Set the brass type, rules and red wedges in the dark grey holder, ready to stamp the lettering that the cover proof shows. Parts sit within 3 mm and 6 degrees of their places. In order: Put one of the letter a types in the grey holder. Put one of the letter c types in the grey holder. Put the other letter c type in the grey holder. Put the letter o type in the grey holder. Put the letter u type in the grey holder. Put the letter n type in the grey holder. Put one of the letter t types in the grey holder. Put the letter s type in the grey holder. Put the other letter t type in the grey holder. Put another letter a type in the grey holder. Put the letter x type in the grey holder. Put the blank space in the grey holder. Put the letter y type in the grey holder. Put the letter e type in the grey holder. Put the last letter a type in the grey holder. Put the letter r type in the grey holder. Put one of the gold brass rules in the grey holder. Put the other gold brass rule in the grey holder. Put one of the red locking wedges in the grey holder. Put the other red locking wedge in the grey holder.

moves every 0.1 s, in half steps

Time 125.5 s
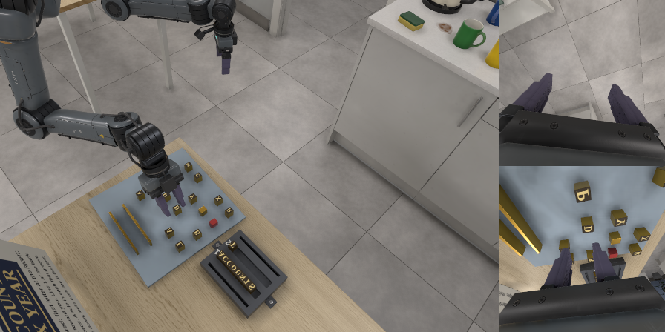C554 R462719369525593472575500566036e369690419 L491720523500600500478500597094e403676541

R414502549
R416502548501502502500
R429506541504504501500
R444516531
R466520521501502502500
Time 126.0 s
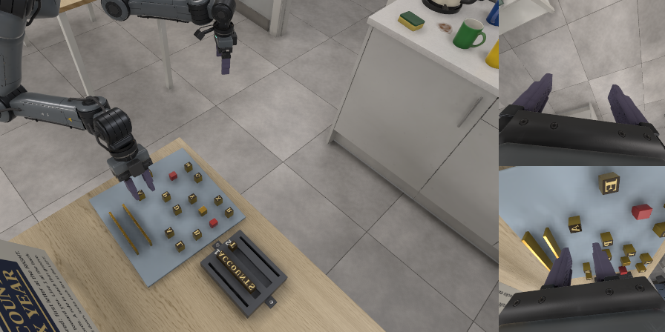C554 R442721381523594474577499564036e348684428 L491720523500600500478500597094e403676541

R486518510
R496512499
R500506500
hold
hold
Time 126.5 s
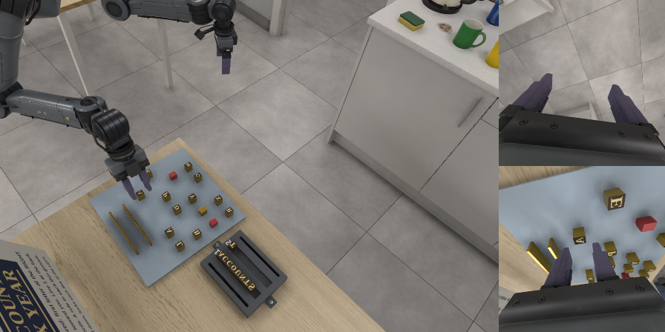C554 R440724382522594474577500564036e345683429 L491720523500600500478500597094e403676541

hold
hold
R500516500
R500530500
R501530502
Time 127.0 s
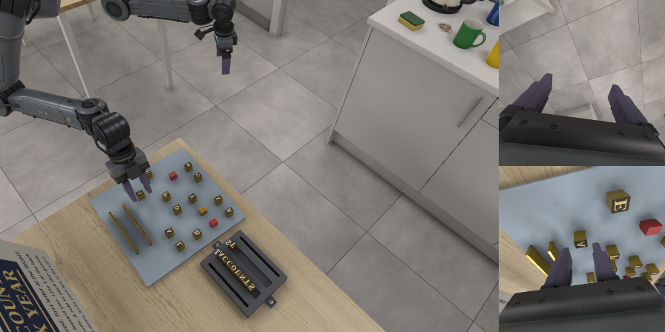C554 R440727382522594474577500564036e346683432 L491720523500600500478500597094e403676541

R501520502500498500500
R501510498
hold
R500500500
R500500500500500500475
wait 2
